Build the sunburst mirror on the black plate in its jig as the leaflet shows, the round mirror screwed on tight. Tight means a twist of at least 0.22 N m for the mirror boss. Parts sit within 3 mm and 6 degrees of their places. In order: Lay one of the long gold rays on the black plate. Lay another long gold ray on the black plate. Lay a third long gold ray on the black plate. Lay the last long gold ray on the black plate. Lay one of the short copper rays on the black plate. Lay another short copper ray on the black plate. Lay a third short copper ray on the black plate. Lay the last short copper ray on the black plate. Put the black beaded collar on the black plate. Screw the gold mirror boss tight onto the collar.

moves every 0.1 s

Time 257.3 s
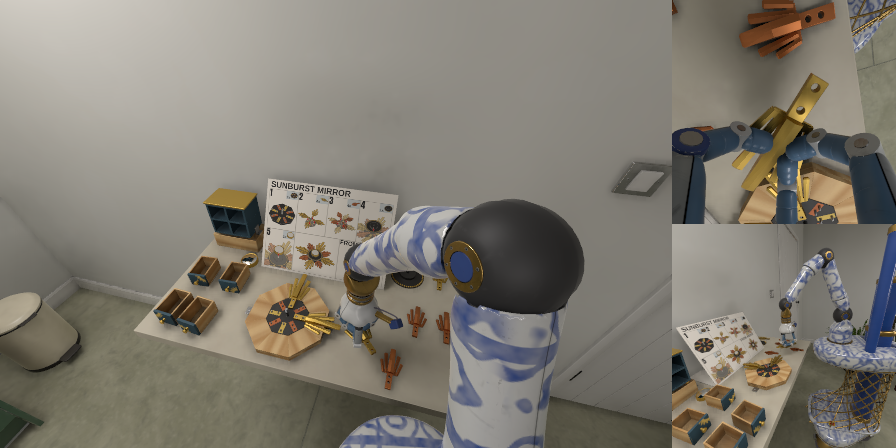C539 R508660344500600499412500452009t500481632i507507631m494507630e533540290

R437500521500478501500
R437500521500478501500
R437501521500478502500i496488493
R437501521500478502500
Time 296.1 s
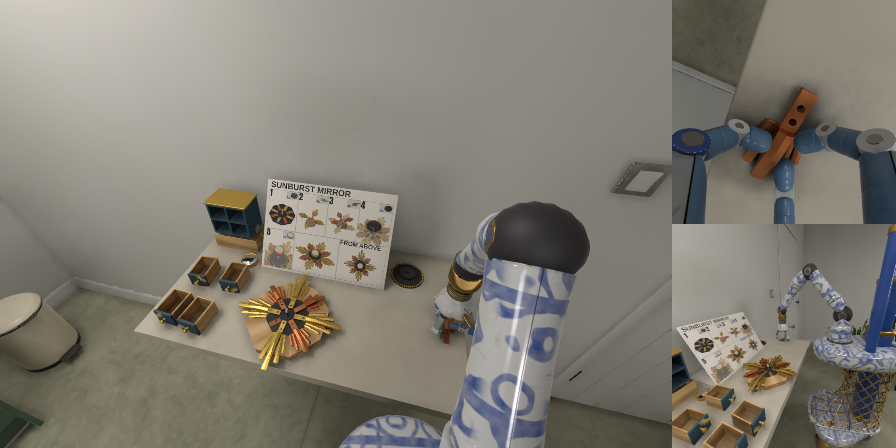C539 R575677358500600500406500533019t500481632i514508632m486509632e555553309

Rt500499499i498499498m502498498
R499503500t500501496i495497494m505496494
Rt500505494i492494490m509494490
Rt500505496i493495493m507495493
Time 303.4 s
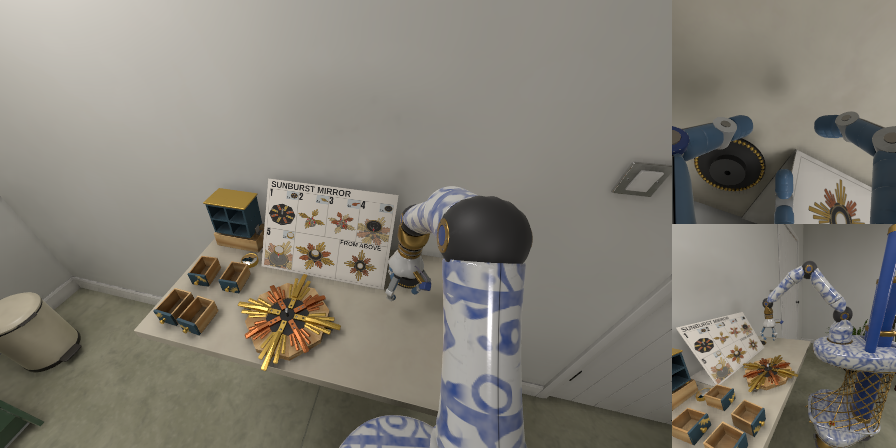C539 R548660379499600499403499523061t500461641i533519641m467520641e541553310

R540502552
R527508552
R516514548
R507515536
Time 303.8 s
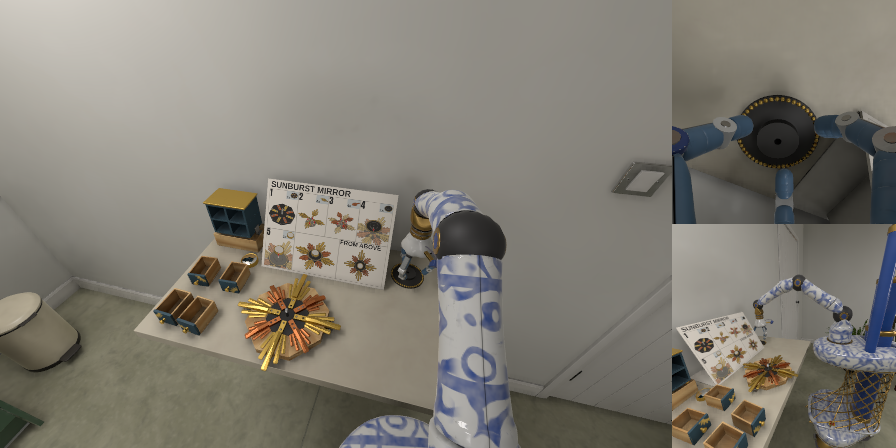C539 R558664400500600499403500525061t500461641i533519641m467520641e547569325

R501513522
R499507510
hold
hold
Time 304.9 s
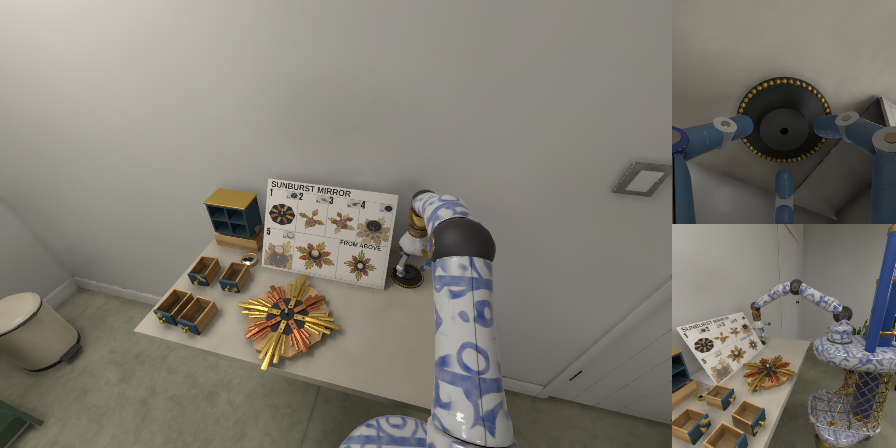C539 R558667404500600500403500524061t500461641i533519641m467520641e547575329

R499506501t500504496i498498496m503498496
R499513501t500505499i495497499m505497499
R499516500t500501499i499499498m501499498
R500515500t500502499i498499499m502499499
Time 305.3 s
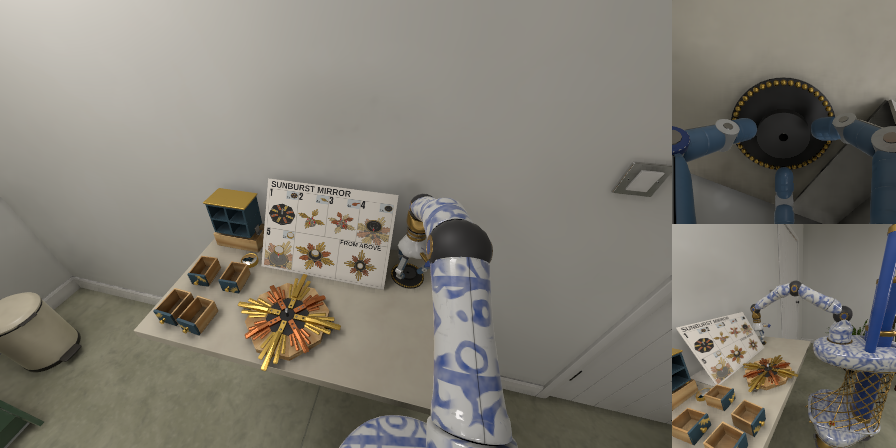C539 R558671404500600500403500524054t500465639i530517639m470518639e547577330

R500512499t500505499i492496497m508495497
R500509500t500500498i500500498m500500498
Rt500502499i496498498m504498498
Rt500505499i493496497m507496497
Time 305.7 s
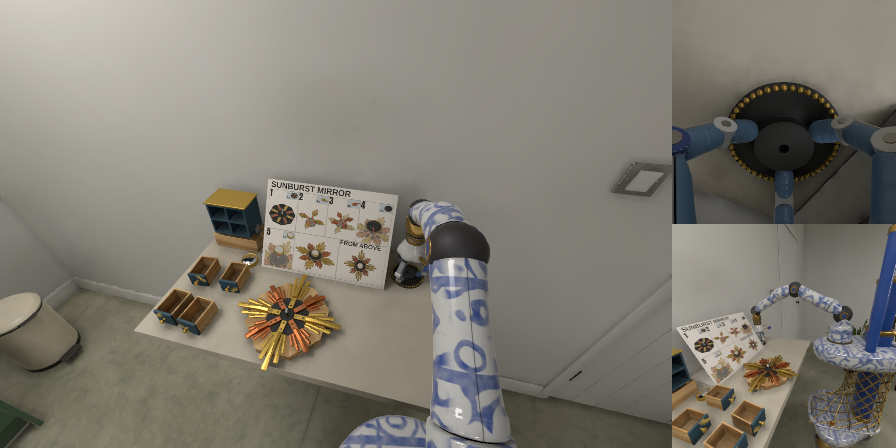C539 R558674404500600500403500524050t500466637i528517637m472516636e547579331

Rt500504500i494496498m506496498
Rt500503499i496497497m504497497
hold
Rt500506498i492495496m508496496
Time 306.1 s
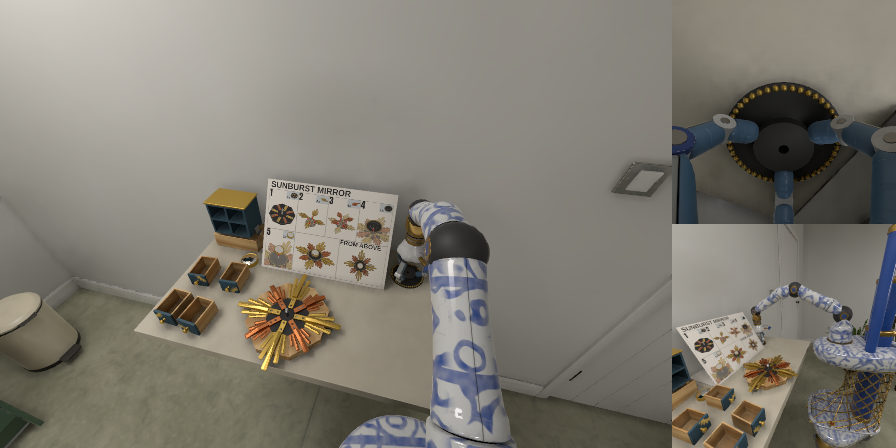C539 R558675404501600500403501524047t500467636i527516636m473515635e547579331

Rt500508497i490494495m510495495
R500499500i489494493m511494493
R500496500t500508496
R500489498i489494494m510494494
R500481494
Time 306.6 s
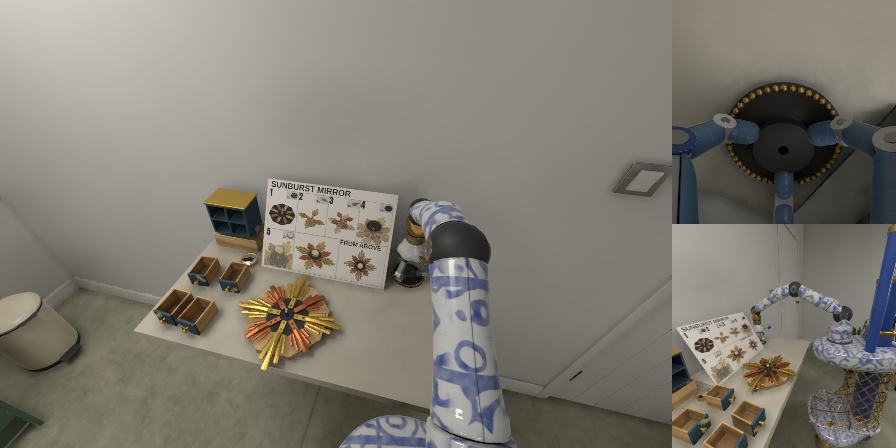C539 R558673404500600500403500524046t500468635i527515634m474515634e547578330

R498470484
R495463472
R487468458
R478479448
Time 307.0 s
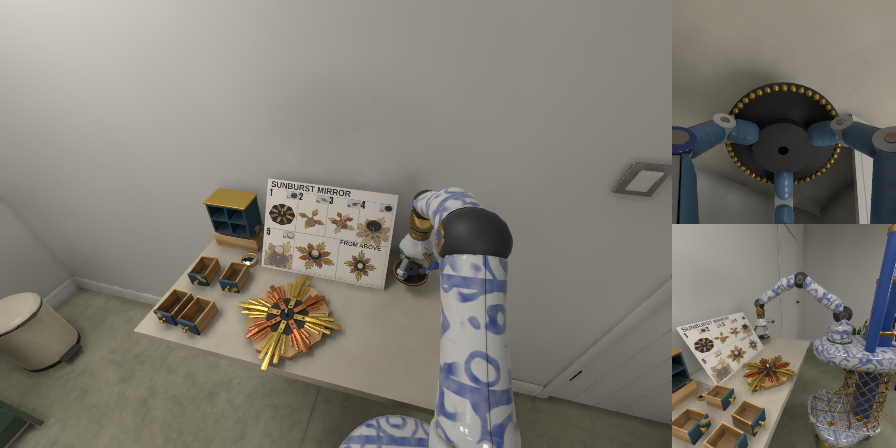C539 R555660393500600501403500524046t500468635i527515634m474515634e545563320

R467490447i490494496m509496496
R457496451
R449499460
R443499467
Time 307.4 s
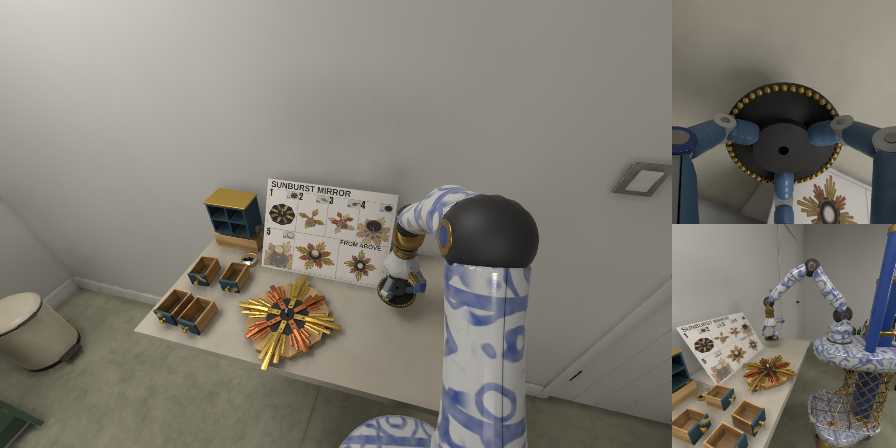C539 R539658373500600501403500524046t500468635i527516634m474515634e538549306

R439499474e473491485
R437499480
R435500485
R435500489
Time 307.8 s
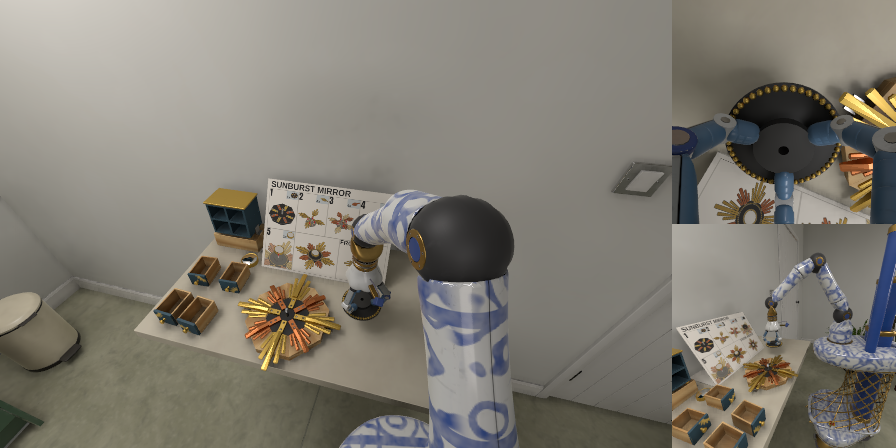C539 R512658364500600501403500524046t500468635i527516634m474515634e527547301

R435500493
R435500496
R435500499
R436500500
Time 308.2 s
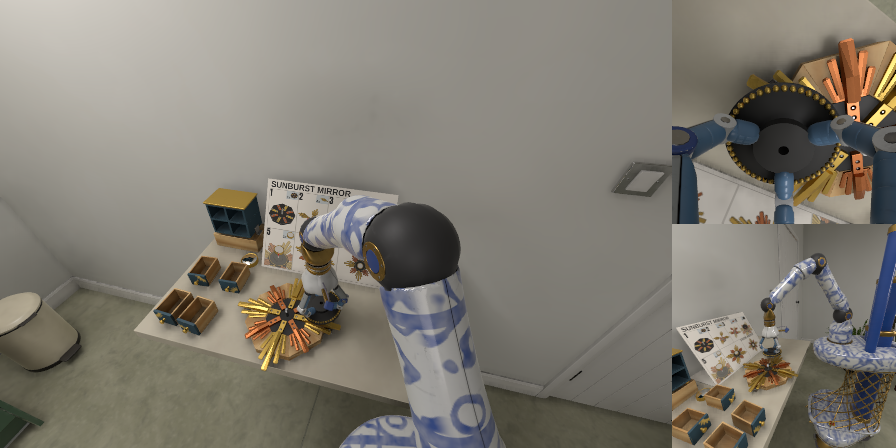C539 R485658362500600500403500524046t500468635i527516634m474515634e516550303

R444501501
R454503502
R470504502
R484505501
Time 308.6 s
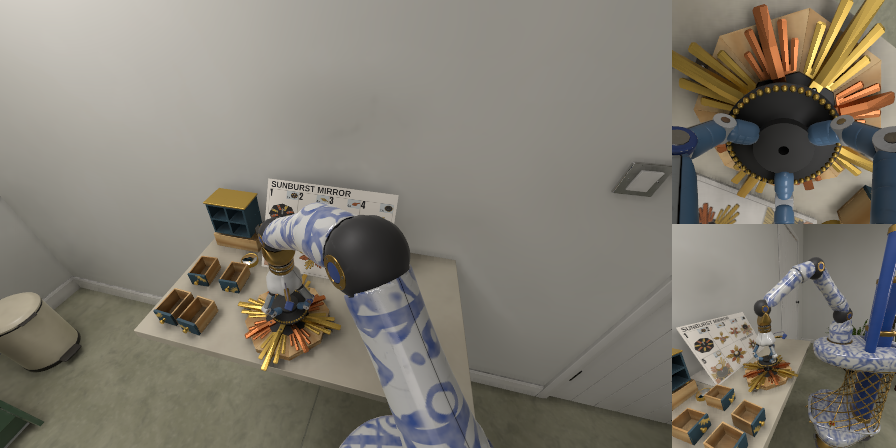C539 R465659363500600500403500524046t500468635i527516634m474515634e507556306

R493503500
hold
hold
hold
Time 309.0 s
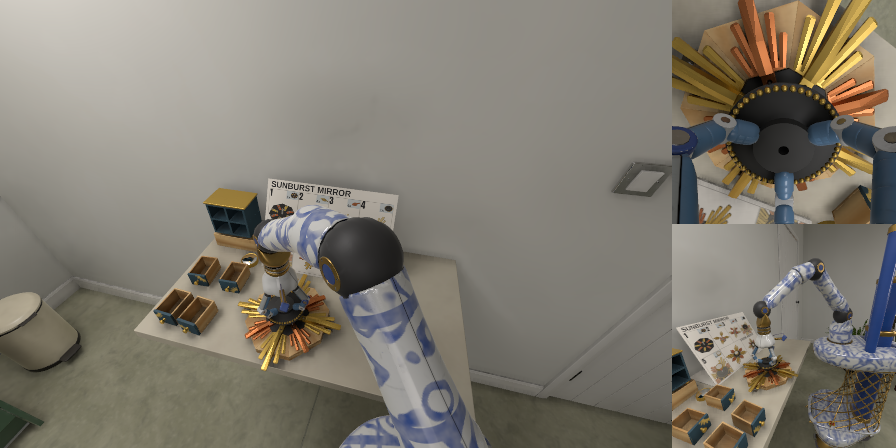C539 R463660363500600500403500524046t500468635i527516634m474515634e505557306

hold
R501499500
R502499500
hold
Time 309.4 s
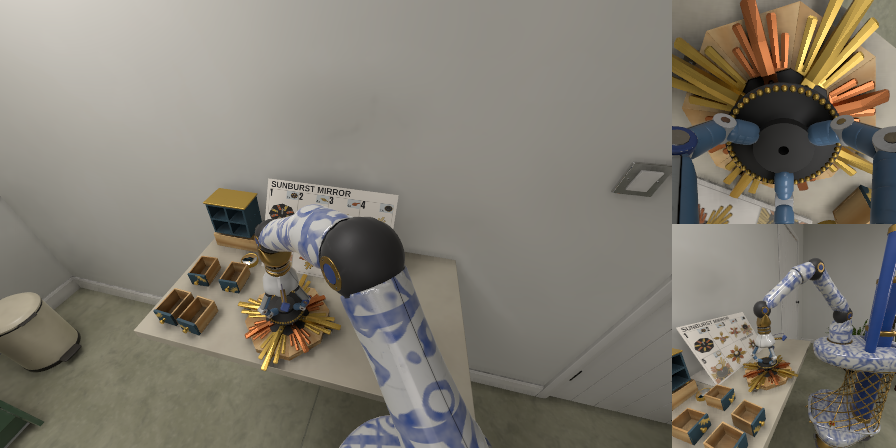C539 R464660363499600500403500524046t500468635i527516634m474515634e506557306

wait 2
R501501500
R501504500
R501505500
R501505500
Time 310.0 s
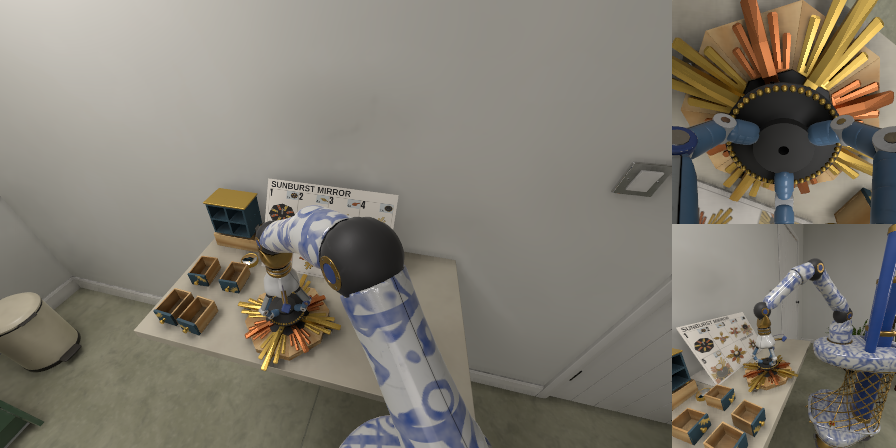C539 R464661363500600500403500524046t500468635i527516634m474515634e506558307

R501505500
R500506500
R500508500
R500509500500500499500
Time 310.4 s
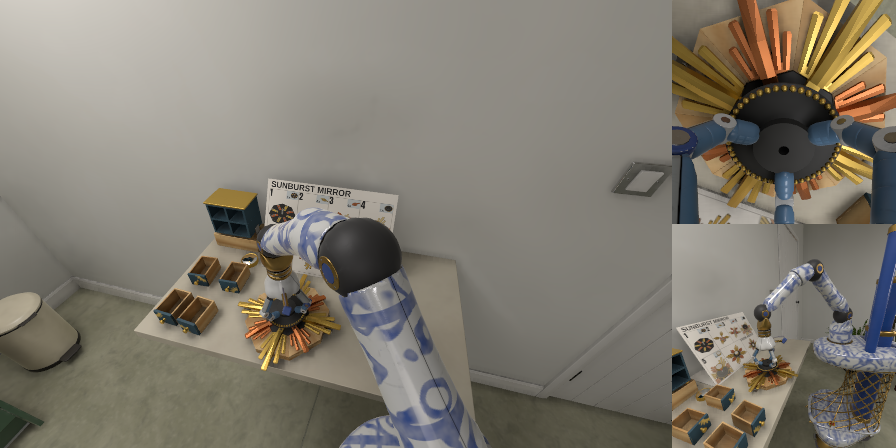C539 R464664363499600500403500524046t500468635i527516634m474515634e505559308

R500508500
R500507500
R501506500
R501504500
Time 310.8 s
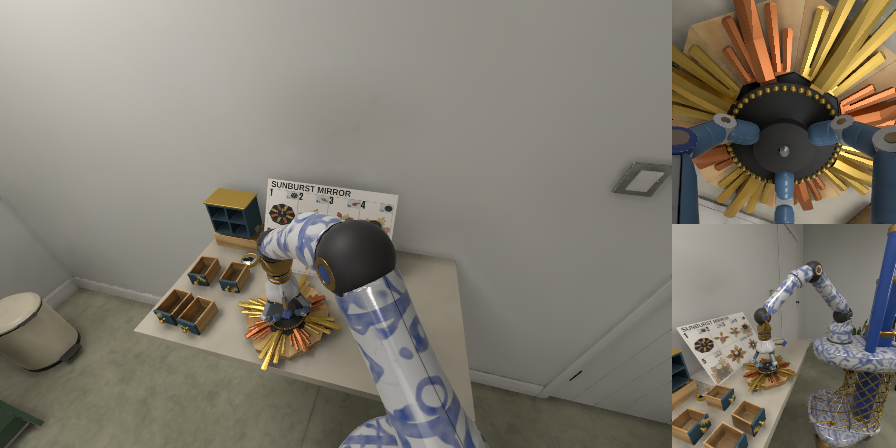C539 R464667363500600500403500524046t500468635i527516634m474515634e504560309

R501502500
hold
hold
Rt500506498i492496497m507497498
R500499500t500502499i497498499m502499499
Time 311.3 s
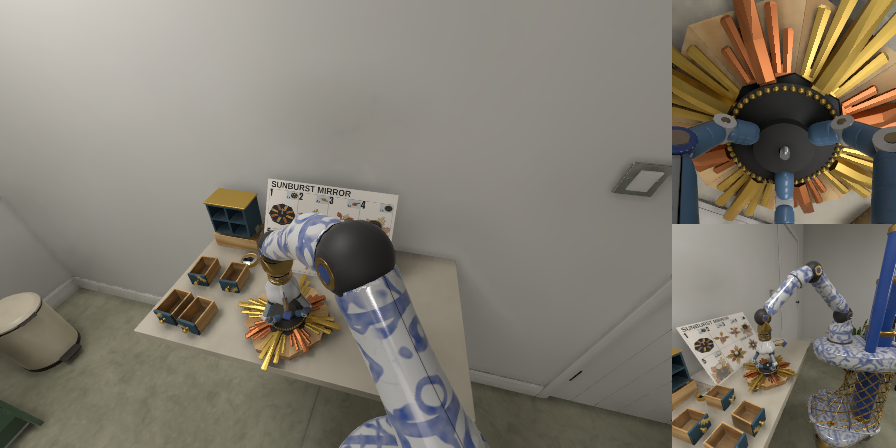C539 R464668363500600500403500524046t500468635i527516634m474515634e504560309

Rt500499501i500500501m499500500
R500497500i501500502
R500491500t500498503i501501503m499501499
R501483502500502500500t500498503i502501504m498501500
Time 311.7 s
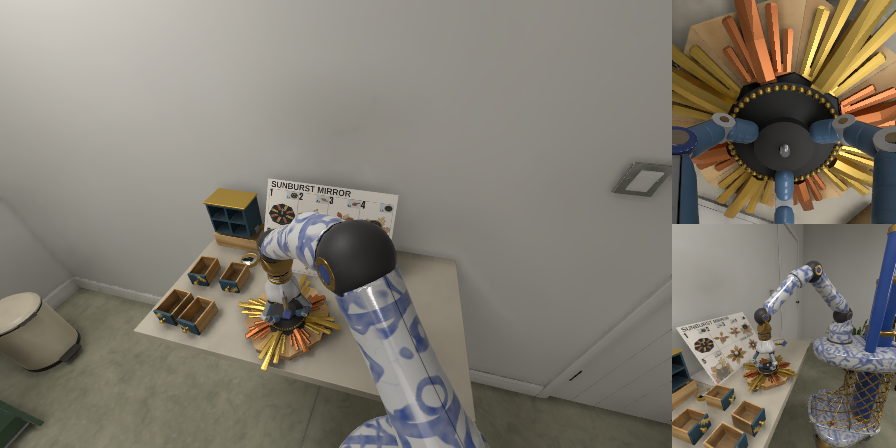C539 R464666363500600500403500524050t500467636i529517637m473516634e504560308

R505474508500509500500t500495506i505503507m494504506
R510469516500517500500t500490509i510506509m489506513
R518476527500528500500i508504507
R524487536500538500500m494503507
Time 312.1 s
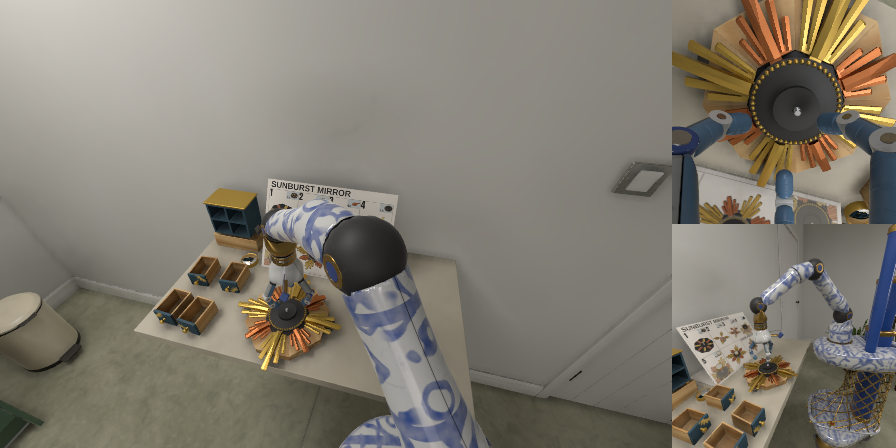C539 R468655369500600500412500547070t500457645i538522646m463522645e507558308

R526496540500542500500
R524499537500539499500t500499500
R518500526500528499500
R511501516501517500500
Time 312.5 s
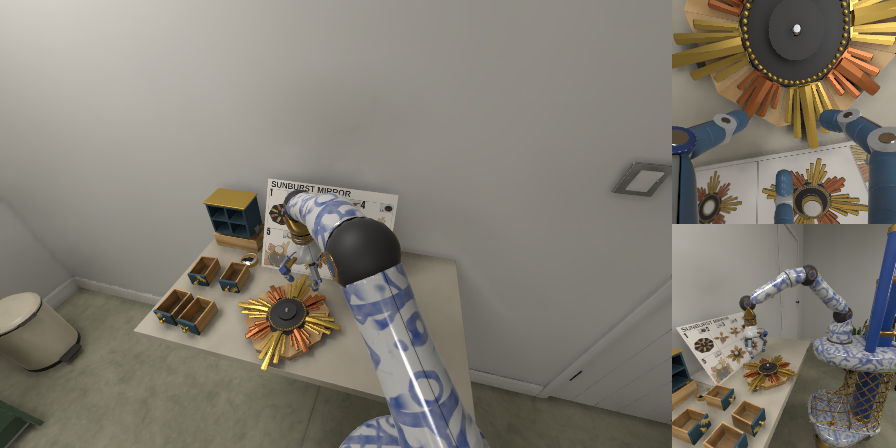C539 R478654384500600499448501585073t500455646i539522647m461523647e507564314

R506500508501508500500
R502500503501503500500
R500500500
hold
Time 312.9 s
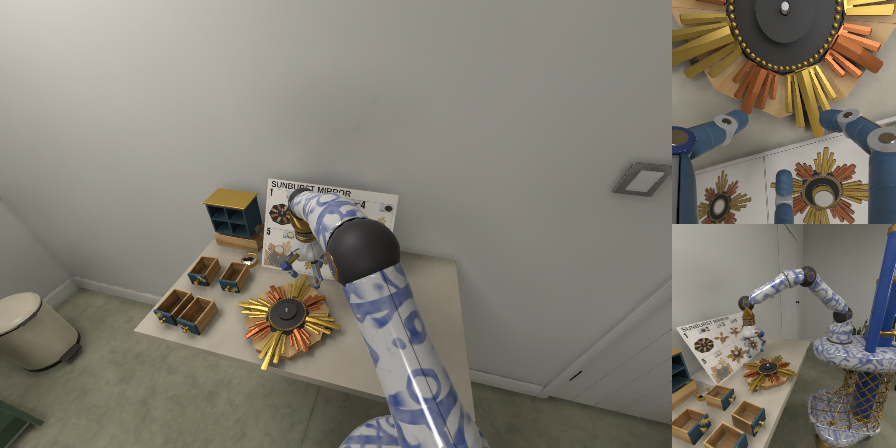C539 R479654386500600500455500589074t500455646i539522647m461523647e507564315

hold
hold
B501502500
B502509500
B504519500
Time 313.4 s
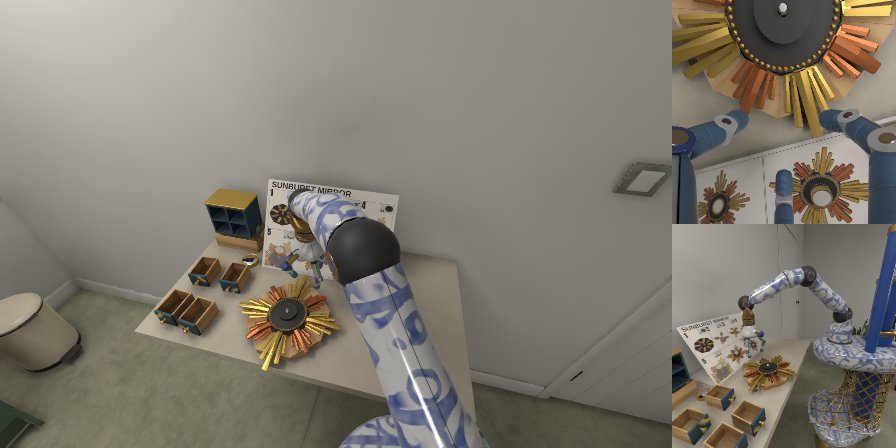C539 R479654386500600500454500589074t500455646i539522647m461523647e506564315

B506528500
B508537500
B510544500
B511550500
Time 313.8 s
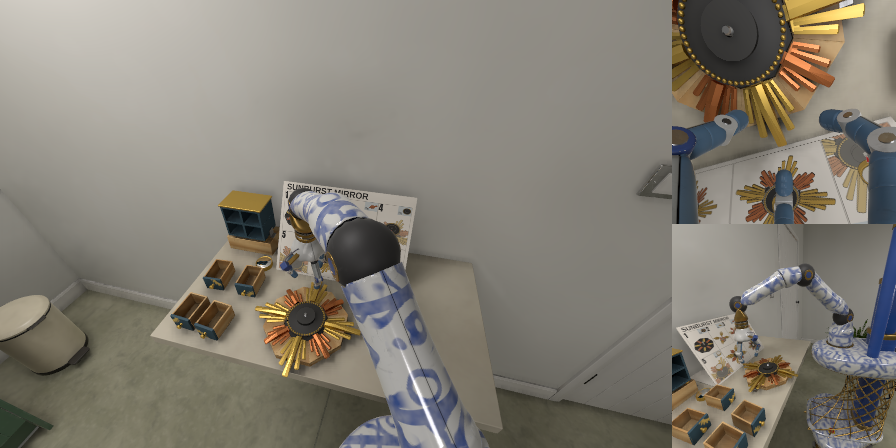C539 R479654386500600500454500589074t500455646i539522647m461523647e507564315

B511554500
B512556500
B512556500
B512554500
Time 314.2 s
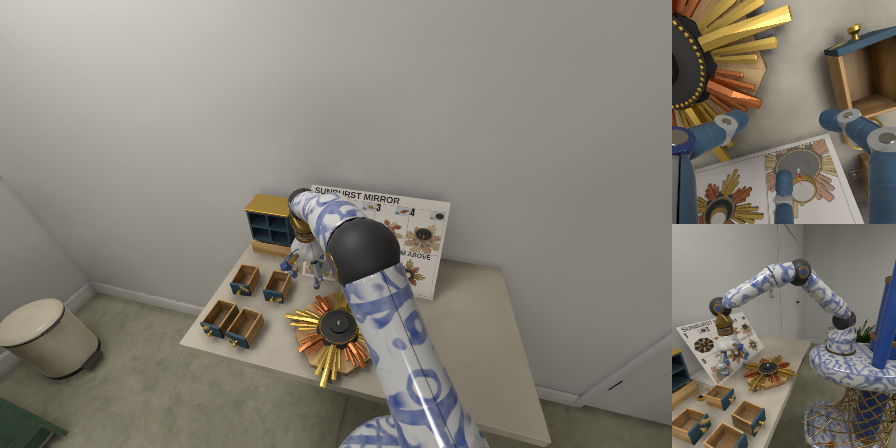C539 R479654386500600500454500589074t500455646i539522647m461523647e507564315

B510550500
B509544500
B508536500
B506527500
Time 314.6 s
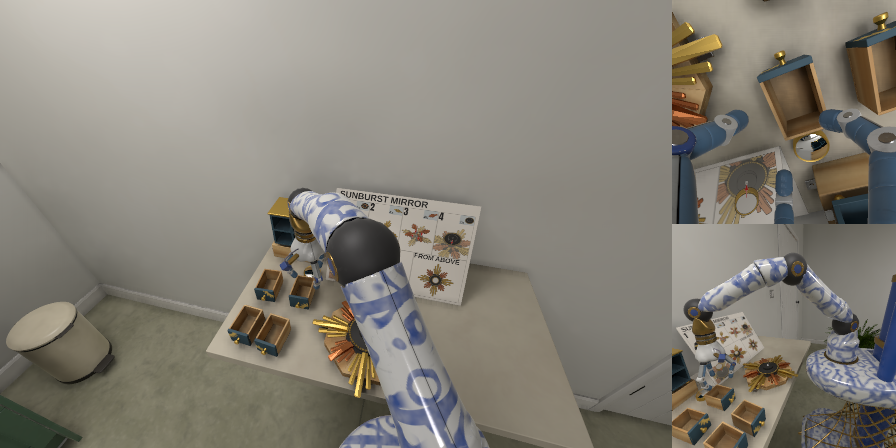C539 R479654386500600500454500589074t500455646i539522647m461523647e507564315

B504518500
hold
hold
hold
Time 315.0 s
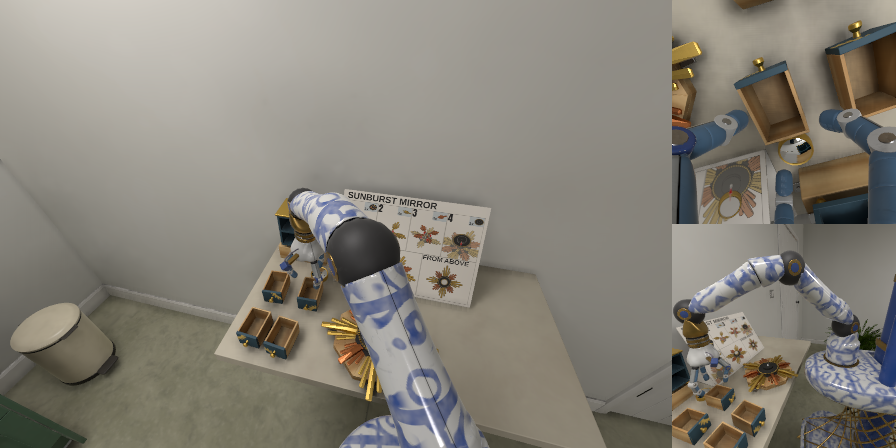C539 R479654386500600500454500589074t500455646i539522647m461523647e507564315

hold
hold
hold
R502500504
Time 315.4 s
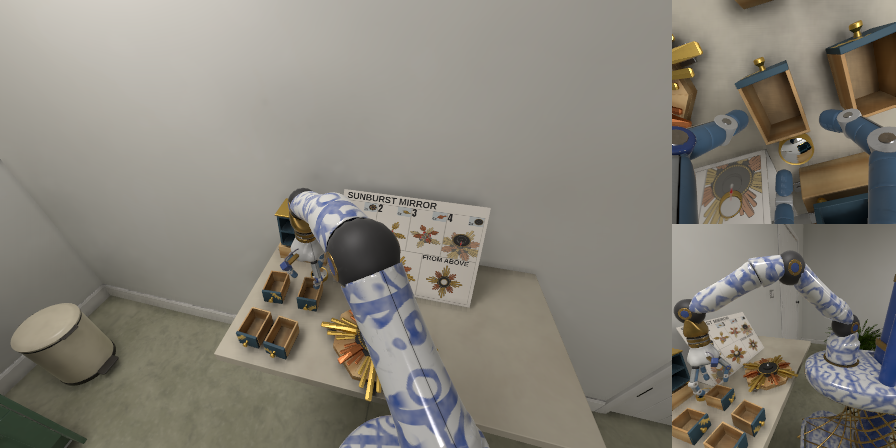C539 R479654386500600500454500589074t500455646i539522647m461523647e507564315

R505501509500501501500
R509503515500502501500
R512504520500503501500
R513507522500503502500
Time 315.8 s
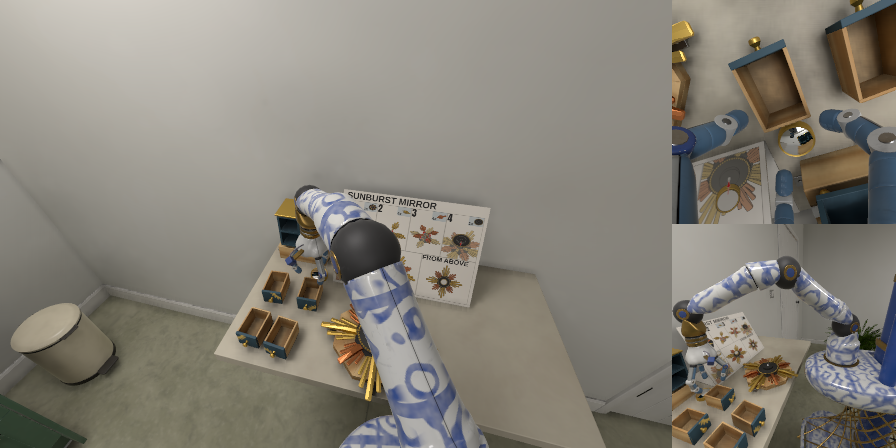C539 R482655392499600500457500590074t500455646i539522647m461523647e509568319

R512508523501503502500
R510509520
R507511516
R504514512
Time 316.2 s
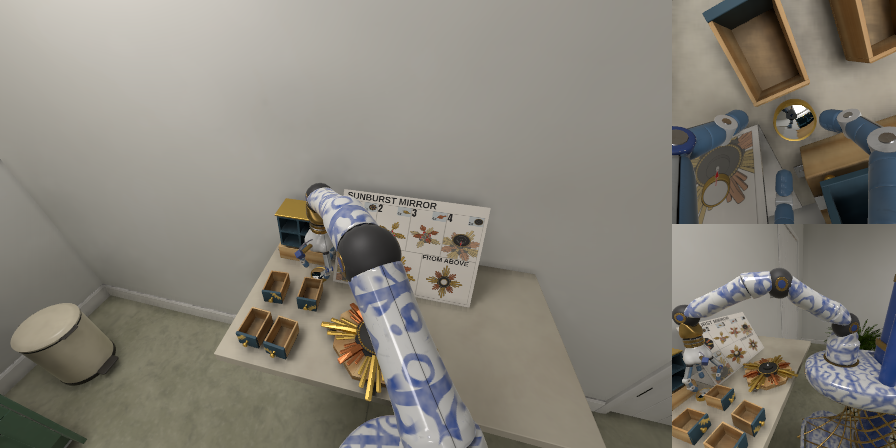C539 R487659400498600500459499591074t500455646i539522647m461523647e511575325

R502515508
R500513505
R500510503
R500506501
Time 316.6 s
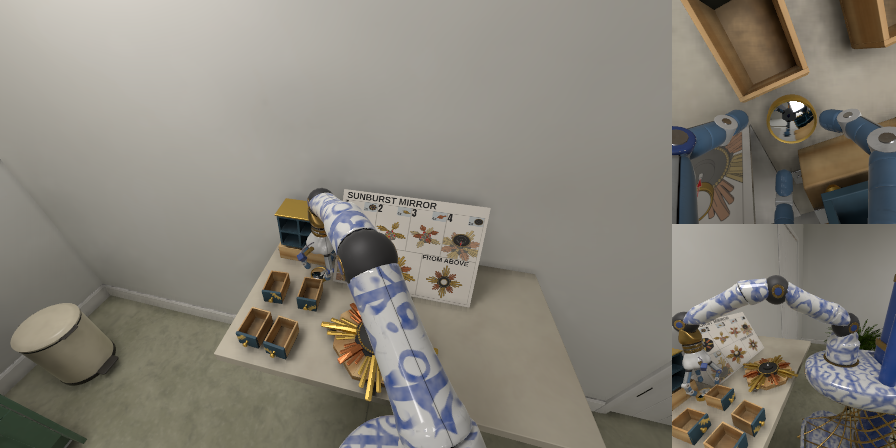C539 R487665403498600501459498591074t500455646i539522647m461523647e511580328

hold
hold
hold
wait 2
R499499500
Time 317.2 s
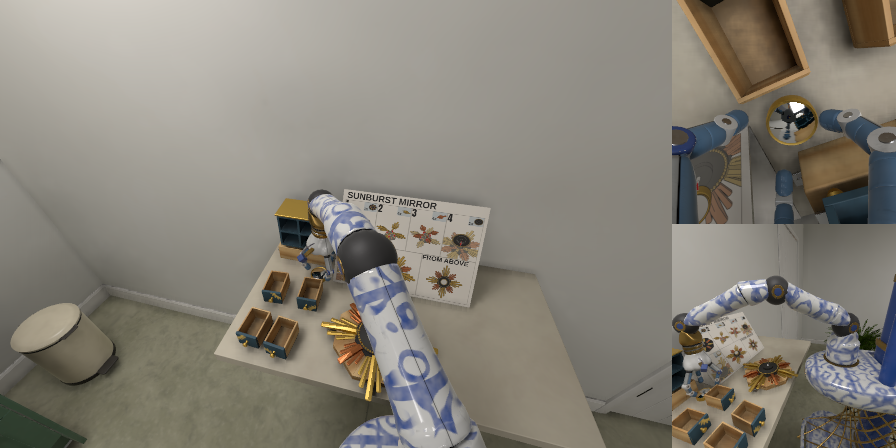C539 R487665403497600501459498591074t500455646i539522647m461523647e511580328

hold
hold
hold
R499505500
R497510501499500499500
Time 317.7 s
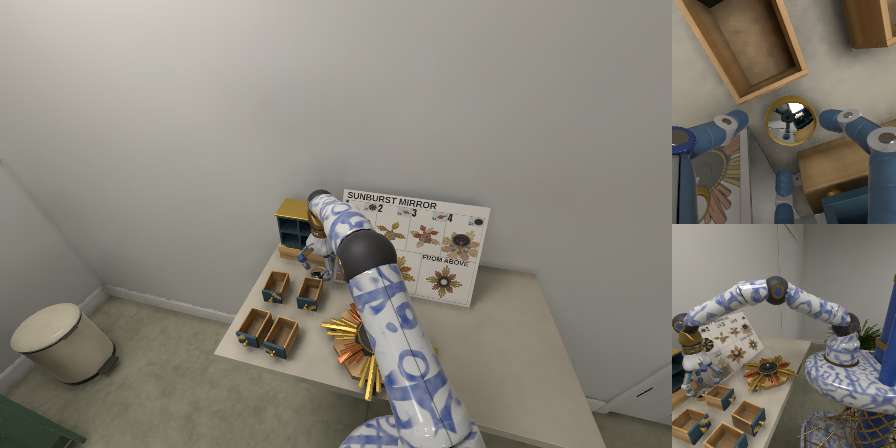C539 R487666403497600501459498591074t500455646i539522647m461523647e510581328

R497513501
R498514500500500498500
R499511500
R499508500
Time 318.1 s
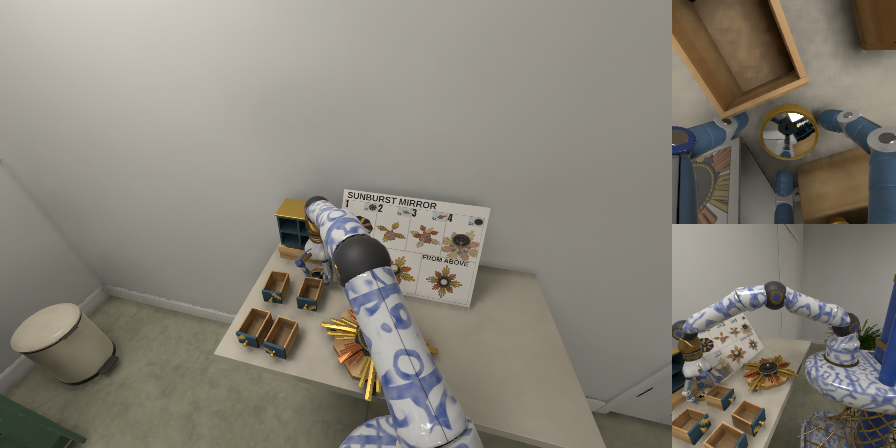C539 R486671403500600500459500591074t500455646i539522647m461523647e509584329

R500505500
hold
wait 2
R500500500t500506494i495497494m505497495
R500502500t500510490i490495487m510494488
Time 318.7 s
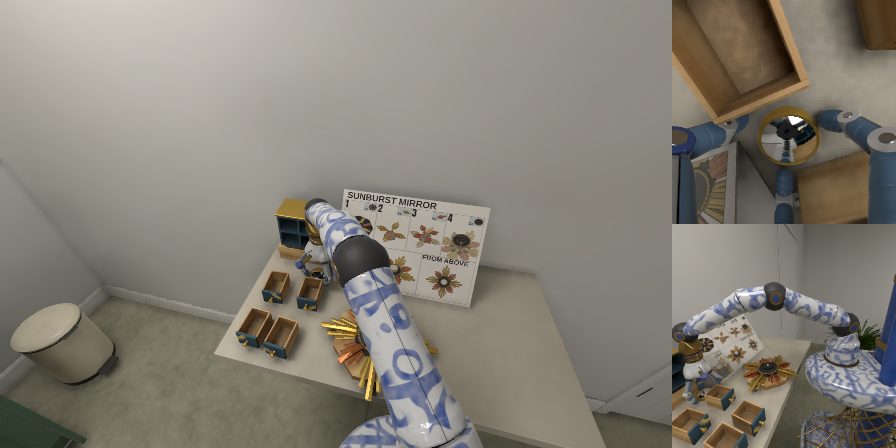C539 R486673403500600500459500591071t500456645i538521646m462522646e509585329

R500503500t500512487i490494487m511494487
R500503500t500508496i497498499m503498499
R500503500t500503502i496498503m504498502
Rt500499504i498499504m501499504
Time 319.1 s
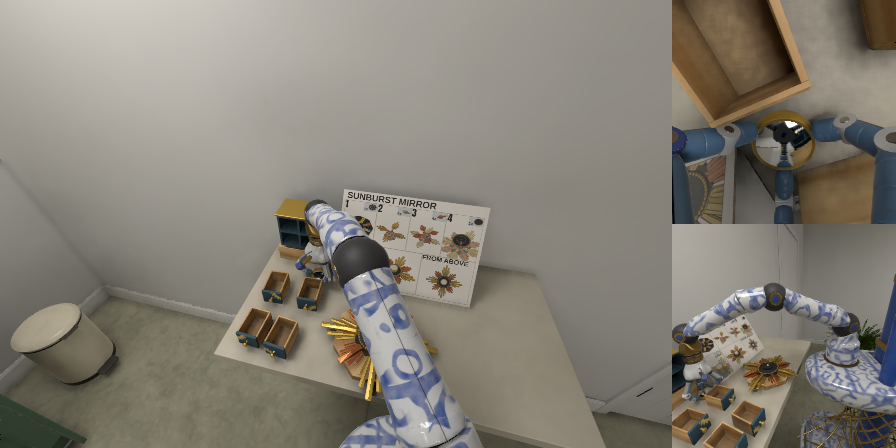C539 R485674403500600500459500591053t500467637i531518638m470518639e508586330

R500503500499500500500i496498500m504498500
Rt500502500i495497499
R500500500t500505497i493496496m506497496
R500496500t500506496i492495495m507496495
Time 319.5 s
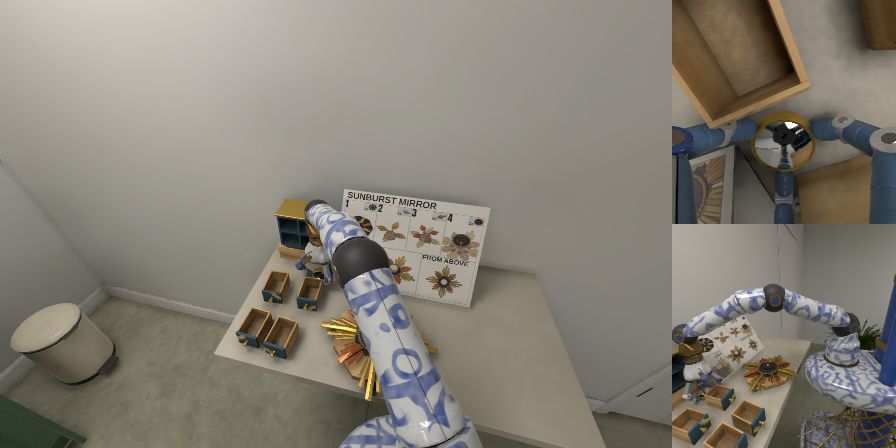C539 R485674403500600499459500591053t500465639i530518639m470517639e509586330

R501491500t500507496m508496495
R502486499i491494496
R502480498t500508497i490494496m509495497
R502476497i489493495m510494496
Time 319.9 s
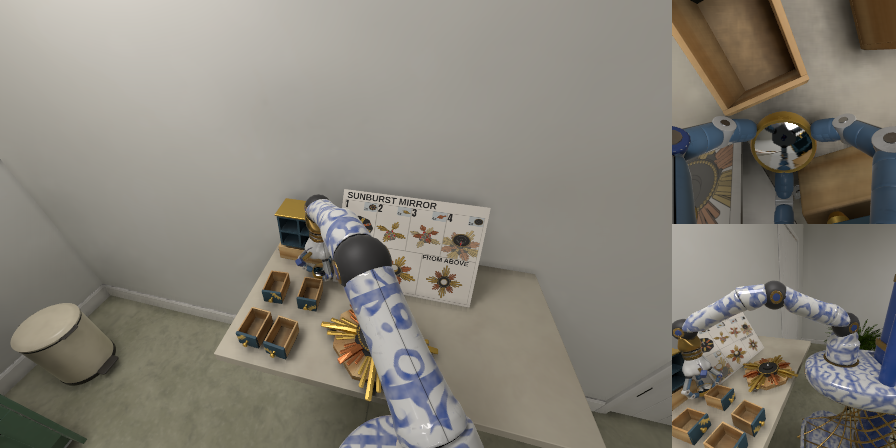C539 R486669403500600500459500591052t500465638i529517638m471517637e509583329

R501475494
R500477490t500509497i488492495m511494496
R499480482500498500500
R500484474500494500500
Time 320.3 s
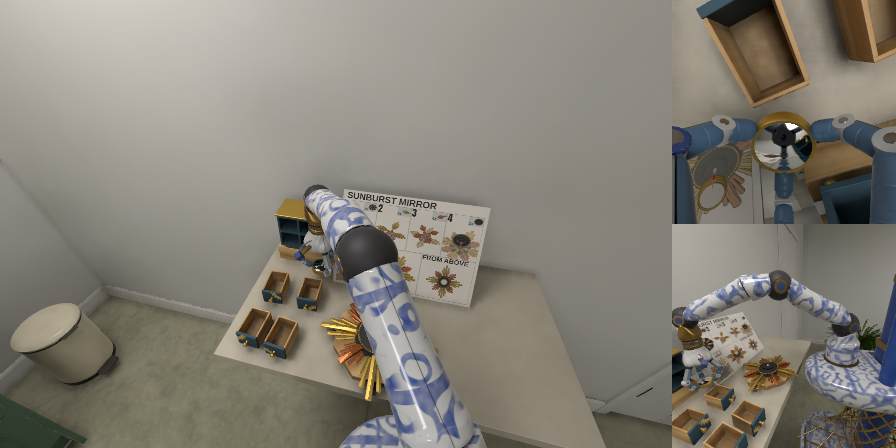C539 R486659398500600500458500591052t500465638i529517637m471517637e510574324

R505490467500484500500
R511494462500474500500
R520497458499461500500
R527498456499450500500
